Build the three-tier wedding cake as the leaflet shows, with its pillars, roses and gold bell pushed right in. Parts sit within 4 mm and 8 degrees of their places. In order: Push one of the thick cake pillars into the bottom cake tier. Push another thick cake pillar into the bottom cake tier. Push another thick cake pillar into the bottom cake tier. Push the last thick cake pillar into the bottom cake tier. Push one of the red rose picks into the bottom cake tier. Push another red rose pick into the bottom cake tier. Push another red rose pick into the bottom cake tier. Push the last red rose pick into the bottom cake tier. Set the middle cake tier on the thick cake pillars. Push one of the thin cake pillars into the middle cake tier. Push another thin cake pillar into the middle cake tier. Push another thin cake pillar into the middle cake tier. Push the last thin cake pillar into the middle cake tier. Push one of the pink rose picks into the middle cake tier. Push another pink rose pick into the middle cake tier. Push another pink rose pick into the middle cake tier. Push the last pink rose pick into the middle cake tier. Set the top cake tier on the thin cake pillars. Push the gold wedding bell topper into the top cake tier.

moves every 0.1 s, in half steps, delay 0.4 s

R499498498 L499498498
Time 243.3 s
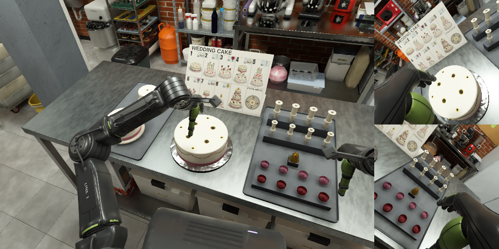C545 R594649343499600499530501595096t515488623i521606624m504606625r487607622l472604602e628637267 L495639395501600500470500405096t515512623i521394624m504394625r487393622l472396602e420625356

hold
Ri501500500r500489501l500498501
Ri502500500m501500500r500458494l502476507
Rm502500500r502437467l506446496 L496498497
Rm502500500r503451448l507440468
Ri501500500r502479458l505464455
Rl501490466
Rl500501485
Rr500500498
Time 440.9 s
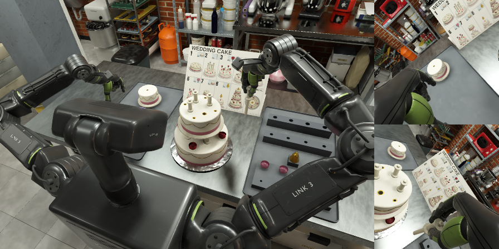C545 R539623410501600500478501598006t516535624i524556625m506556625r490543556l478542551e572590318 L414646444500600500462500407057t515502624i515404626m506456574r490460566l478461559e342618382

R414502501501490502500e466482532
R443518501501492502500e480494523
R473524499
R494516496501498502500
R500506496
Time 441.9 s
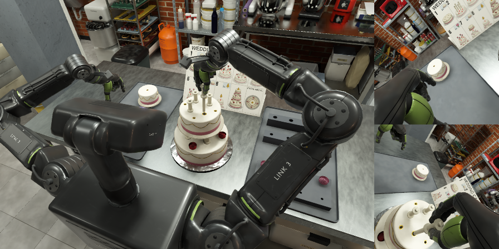C545 R503621412500600500461500592006t515535624i523556625m505556625r490543556l478542551e560581330 L414646444501600500462500407057t515502624i515404626m506456574r490460566l478461559e342618382

hold
hold
hold
hold
R501500497
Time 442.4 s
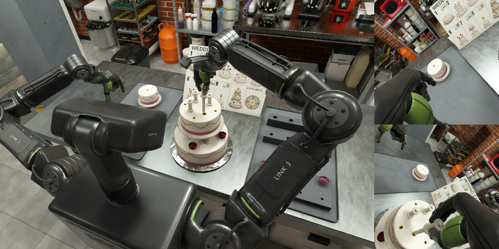C545 R503621412500600500461500592006t515535624i523556625m505556625r490543556l478542551e560581330 L414646444501600500462500407057t515502624i515404626m506456574r490460566l478461559e342618382

R501504497
R502508499501500497500
R502508499
R501508497
R501508497502500499500t498511496i499496499m500492495
R501508497
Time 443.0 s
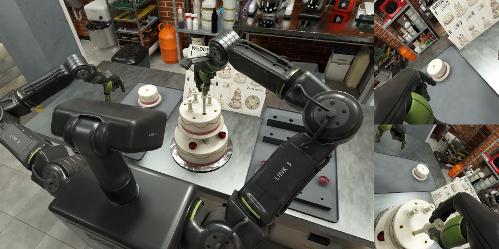C545 R504621412500600500461500592006t515535624i523556625m505556625r490543556l478542551e560582330 L414646444501600500462500407057t515502624i515404626m506456574r490460566l478461559e342618382

R501508497
R503508496
R501498497
R501496497
hold
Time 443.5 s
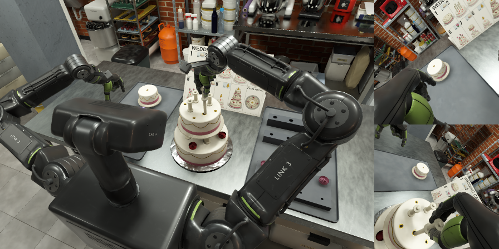C545 R504624412501600501461500592006t514534624i523556625m505556624r490543556l478542551e560582330 L414646444501600500462500407057t515502624i515404626m506456574r490460566l478461559e342618382

hold
hold
hold
R503490496t499510498i500497499m500492497
R503484496t499508498i500498499m500494497
R503480496
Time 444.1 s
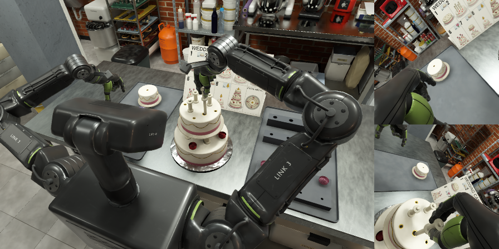C545 R503624413501600501461500592006t514534624i523556625m505556624r490543556l478542551e560582330 L414646444501600500462500407057t515502624i515404626m506456574r490460566l478461559e342618382

R503482496m500494497
hold
R500496496
hold
hold
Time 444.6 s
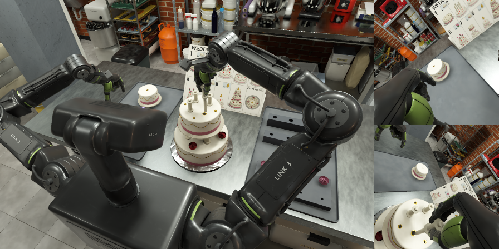C545 R504622412502600501461500592007t514534624i524556625m505556624r490543556l478542551e560582330 L414646444501600500462500407057t515502624i515404626m506456574r490460566l478461559e342618382

hold
R501502497498500501500
R501506497
R501508497499500503500
R501508497497500504500
R501508497
R501508497499500503500
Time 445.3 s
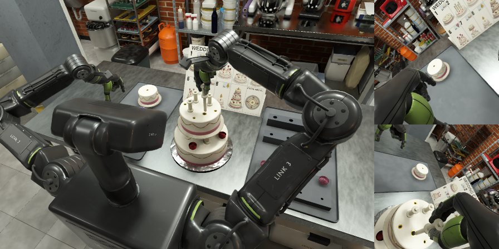C545 R504621412501600500461501592007t514534624i524556625m506556624r490543556l478542551e560582330 L414646444501600500462500407057t515502624i515404626m506456574r490460566l478461559e342618382

R501508497
R501508497
R501508497t500508498
R501508497
R503508496
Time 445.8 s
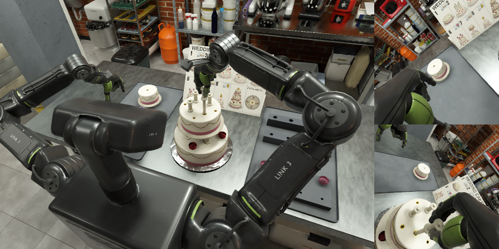C545 R503624412499600498461501592007t514534624i524556625m506556624r490543556l478542551e561583331 L414646444501600500462500407057t515502624i515404626m506456574r490460566l478461559e342618382

R503506496
hold
R500500496
hold
hold
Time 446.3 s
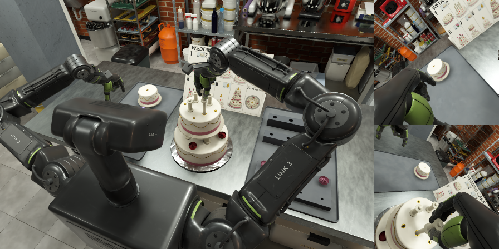C545 R503627413499600498461501592007t515534624i524556625m506556624r490543556l478542551e561584331 L414646444501600500462500407057t515502624i515404626m506456574r490460566l478461559e342618382

R501516497
R501534497e503504501
R504548498
R501550497
R501542497
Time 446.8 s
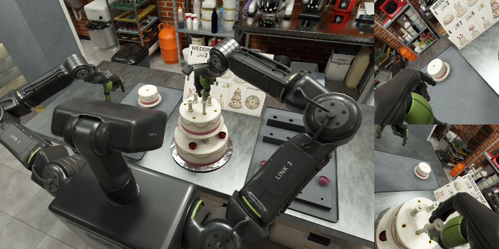C545 R503627412499600498461501592007t515534624i524556625m506556624r490543556l478542551e561584331 L414646444501600500462500407057t515502624i515404626m506456574r490460566l478461559e342618382

R501528497
R503518496
R503512496
R501506497
Rt501510497m500493497
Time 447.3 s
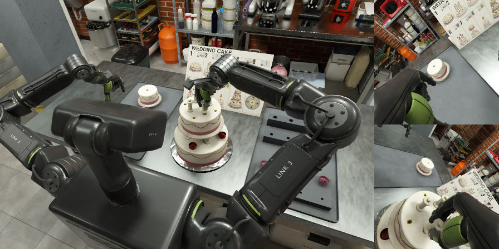C545 R503639413499600498461501592007t515534624i524556625m506556624r490543556l478542551e563587333 L414646444501600500462500407057t515502624i515404626m506456574r490460566l478461559e342618382

Rt501511497i499497499
Rt501512496i499496499m500492497
hold
Rt500509497i499497499m500494497
R500498496t500503499i500499499m500498499
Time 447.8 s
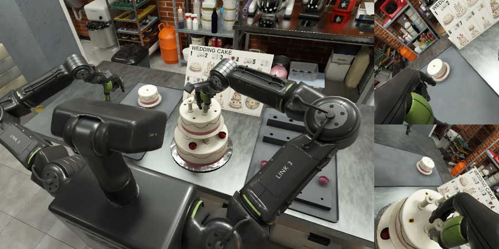C545 R503642413499600499461501592007t515534624i524556625m506556624r490543556l478542551e564588333 L414646444501600500462500407057t515502624i515404626m506456574r490460566l478461559e342618382

R501496497t500499500i500501500m500501500
R501494497t500497500i500503500m500503500
Rt500495500i500505500m500505500
Rt500487500i501515500m500515500r500500503l500499504
Rt500490500i500513500r500499504l500499503
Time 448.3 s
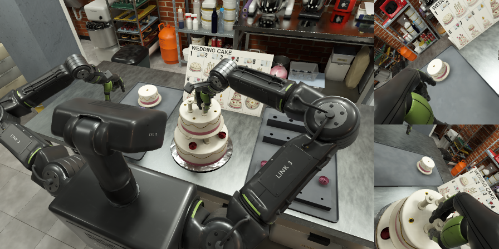C545 R503642413499600498461501592008t515534624i524556625m506556625r490543556l478542551e564588333 L414646444501600500462500407057t515502624i515404626m506456574r490460566l478461559e342618382

Rt500494500m500508501r500498507l501498506
Rr500499504l500499503
R503496496r500501503l500500503
R503480496r500500502l500500502
R502458495t500496500i500504501m500505500r500500502l501499502e492484493
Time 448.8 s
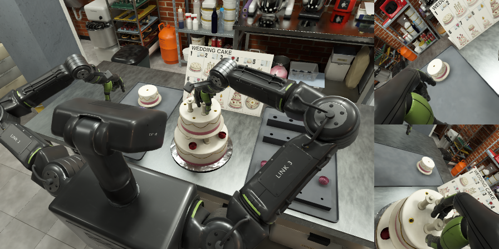C545 R503642413499600498461501592034t515522624i524571625m506571625r490542559l478541554e563588333 L414646444501600500462500407057t515502624i515404626m506456574r490460566l478461559e342618382

R506440493l501500501
R516436488500496500500i500503500r500499501l501500501
R548460475500492500500r500499501
R578492463500490500500e547528454
R590520457500488500500r500500501e554542446
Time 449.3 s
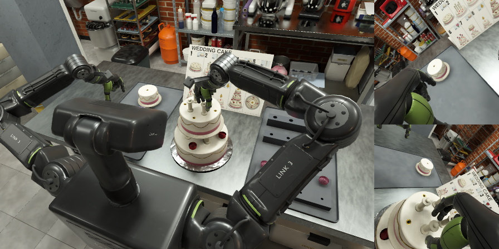C545 R504637413499600498461501592037t515520624i524573625m506573626r490541564l478539559e563587332 L414646444501600500462500407057t515502624i515404626m506456574r490460566l478461559e342618382

R589536458500488500500e553550448
R585544460500486500500e549556450
R581546461501484497500e543556451
R578552463501484497500e537556452
R577556461500484500500e530554452
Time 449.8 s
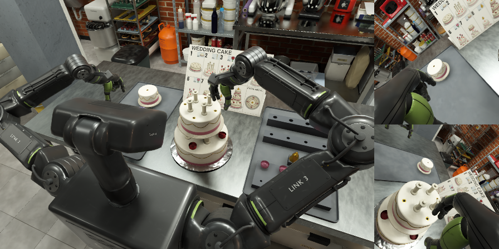C545 R518631406499600499455500589044t515517624i524576625m506577626r490540566l479539559e571591322 L414646444501600500462500407057t515502624i515404626m506456574r490460566l478461559e342618382

R573560463500484500500
R570566467500484500500
R565572469500486500500
R558576473499486498500
R549582477499486498500
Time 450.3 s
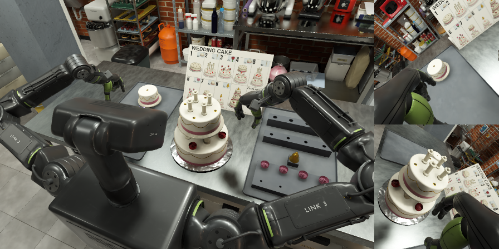C545 R540645396499600500443500582044t515517624i524576625m506577626r490540566l479539560e583606308 L414646444501600500462500407057t515502624i515404626m506456574r490460566l478461559e342618382

R540586481500486500500e506530484
R528586484502488499500
R517580490502490499500
R510564493500494500500
R505542497500496500500
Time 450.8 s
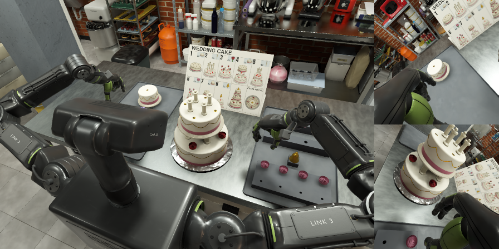C545 R556665388500600499432500573044t515517624i524576625m506577626r490540566l479539560e587620299 L414646444501600500462500407057t515502624i515404626m506456574r490460566l478461559e342618382

R499520498
hold
hold
hold
hold
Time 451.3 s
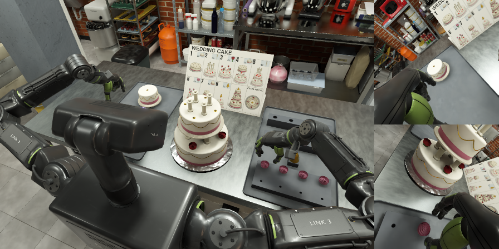C545 R561685386500600500426500567044t515517624i524576625m506577626r490540566l479539560e588626299 L414646444500600500462500407057t515502624i515404626m506456574r490460566l478461559e342618382

hold
hold
R498498501
hold
R499498498
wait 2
R499512498
R499526498
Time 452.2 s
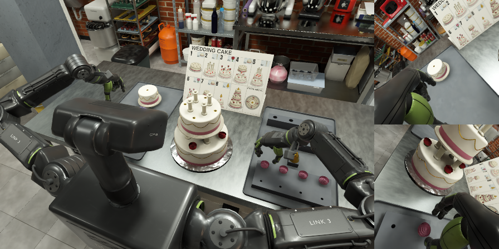C545 R561685387500600500426500567044t515517624i524576625m506577626r490540566l479539560e588626299 L414646444501600500462500407057t515502624i515404626m506456574r490460566l478461559e342618382

R499538498499500498500
R501542497t500506500i500494500m500493500
R499536498t500512500i500488500m500487500e500502504
R499524498t500512500i500488500m500487500
R499510498t500502499i500499500m500498499
Rt500506498i499499499m500498498r500500498l500500499
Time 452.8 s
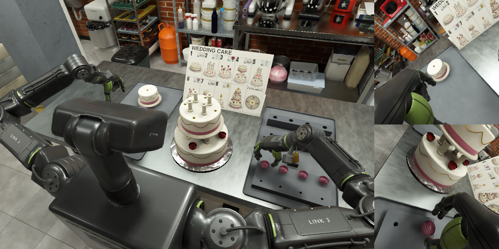C545 R561692386500600500426501567043t515517624i524576625m506576626r490540566l479539560e588627300 L414646444501600500462500407057t515502624i515404626m506456574r490460566l478461559e342618382

Rt501512497i499497499m500496498r500500497l500500497
R501500497t501512497i499495499m500495498r500500497
Ri499494498m500494498r500500497l501500497
Rm500493498r500500497
Ri499494499r500500497l501501498
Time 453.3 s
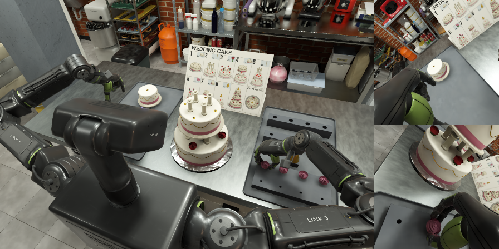C545 R561697386500600500426501567025t515526624i524567625m506567625r490540565l479539559e588628301 L414646444501600500462500407057t515502624i515404626m506456574r490460566l478461559e342618382

Rm500494498r500500497l500500498
hold
Rt500511498r500501497l500500498
R499496498
R499478498
R499456498r499501499l500501499
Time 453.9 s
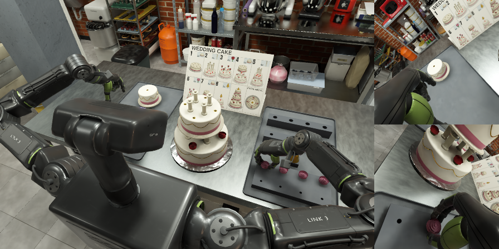C545 R561697386500600500426501567023t515528624i523566625m506566625r490540560l479540554e588628301 L414646444501600500462500407057t515502624i515404626m506456574r490460566l478461559e342618382

R496430500500498500500
R492410502500496500500
R483400506500494500500r500501499l500501499e496468506
R470398512500494500500e494462520
R458400520500492500500e492460530
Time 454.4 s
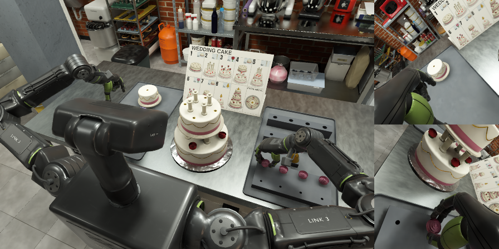C545 R561692386500600500426501567023t515527624i523566625m506566625r490541557l479540552e588627300 L414646444500600500462500407057t515502624i515404626m506456574r490460566l478461559e342618382

R452406525500492500500e489458538
R445412528500492500500
R438416532500492500500
R430424535500490500500
R428428539500490500500
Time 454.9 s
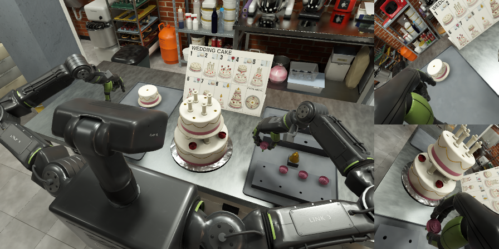C545 R555667389500600500423500563023t515527624i523566625m506566625r490542556l478542551e587619303 L414646444501600500462500407057t515502624i515404626m506456574r490460566l478461559e342618382

R424434541500490500500e465454566
R422438541500490500500e459454564
R421440540500490500500e456460565
R420440540501490502500e449464566
R420442542501490502500e444466564
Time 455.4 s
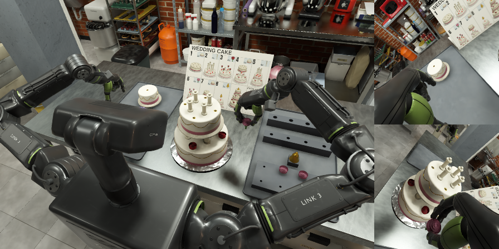C545 R538645399501600500417501556023t515527624i523566625m506566625r490542556l478542551e581608318 L414646444500600500462500407057t515502624i515404626m506456574r490460566l478461559e342618382

R420444542500492500500e438468565
R417448544500492500500m500495499r500501500e431472564
R417460544503492501500e427480566
R413480546503492501500e425490562
R415502545500492500500e427500561
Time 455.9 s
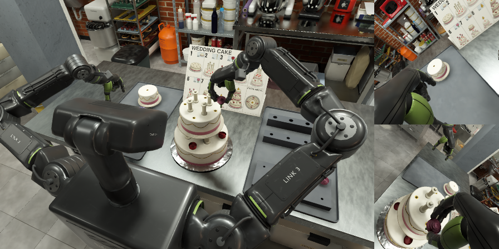C545 R516629411500600500412501548023t515527624i523566625m506566625r490542556l478542551e568596335 L414646444500600500462500407057t515502624i515404626m506456574r490460566l478461559e342618382

R437540535500492500500e453516546
R461566521503494501500
R484564508
R496544500501498502500
R501522497
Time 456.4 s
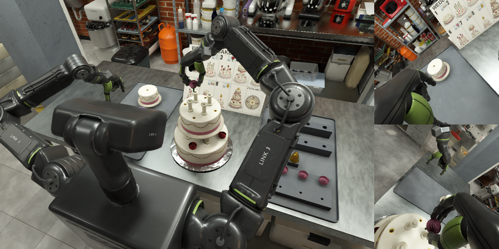C545 R493622424501600499409501541023t515528624i523566625m506566625r490543556l478542551e548592353 L414646444501600500462500407057t515502624i515404626m506456574r490460566l478461559e342618382

hold
hold
hold
hold
hold
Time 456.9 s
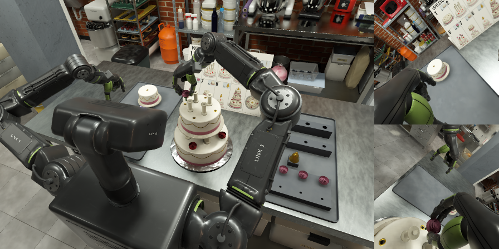C545 R487635428500600500408500538023t515528624i523566625m506566626r490543556l478542551e547598357 L414646444500600500462500407057t515502624i515404626m506456574r490460566l478461559e342618382

R505498496
R504498494
R504498494
hold
hold
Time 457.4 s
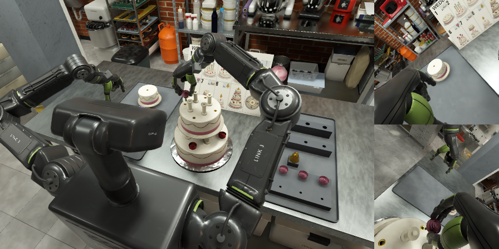C545 R487635428500600500408500538023t515528624i523566625m506566626r490543556l478542551e547598357 L414646444501600500462500407057t515502624i515404626m506456574r490460566l478461559e342618382

R501498497
R499500498499500498500
R496504497
R495506498499500498500
R495506498498500496500
R496506497498500496500
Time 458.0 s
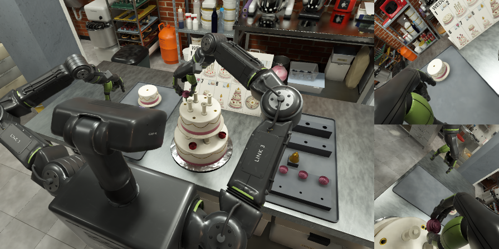C545 R487635428500600500408500538023t515528624i523566625m506566626r490543556l478542551e548598357 L414646444501600500462500407057t515502624i515404626m506456574r490460566l478461559e342618382

R496506497498500496500
R497508499
R499508498
R501508497
R501508497
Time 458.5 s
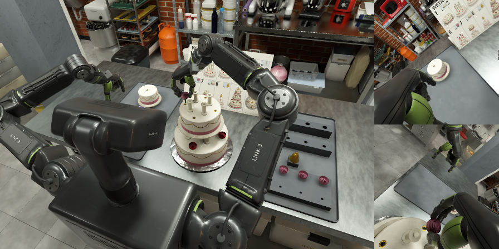C545 R486637428503600498408503538023t515528624i523566625m506566626r490543556l478542551e546598358 L414646444501600500462500407057t515502624i515404626m506456574r490460566l478461559e342618382

R501510497
R500510496
R502508495
R503508496e498500501
R501508497e496500502
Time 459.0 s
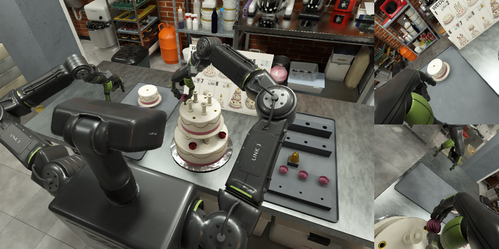C545 R485640428504600498408504538023t515528624i523566625m506566626r490543556l478542551e546599359 L414646444501600500462500407057t515502624i515404626m506456574r490460566l478461559e342618382

R501508497e497504504
R501508497e500506504
R503508496e500506504
R501506497e499504503
Re497504504
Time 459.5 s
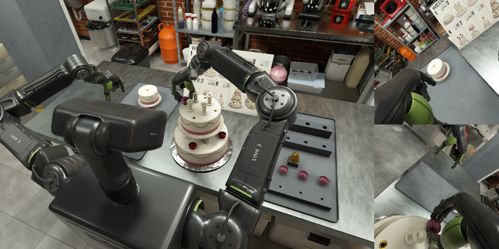C545 R485643428504600498408504538023t515528624i523566625m506566626r490543556l478542551e546600359 L414646444501600500462500407057t515502624i515404626m506456574r490460566l478461559e342618382

R501496497
hold
hold
hold
hold
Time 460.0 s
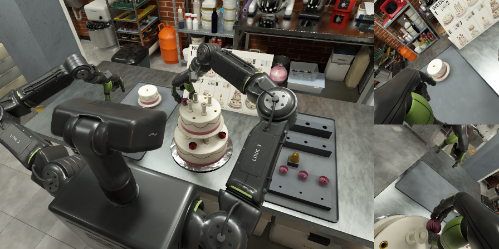C545 R485645428504600498408504538023t515528624i523566625m506566625r490543556l478542551e547600359 L414646444501600500462500407057t515502624i515404626m506456574r490460566l478461559e342618382

hold
R503496496t500506499i500497499m500497499
R503494496t501500500i500499500m500499500
Rt500498500i500502500m500502500
Rt500496500i500505500m500505500
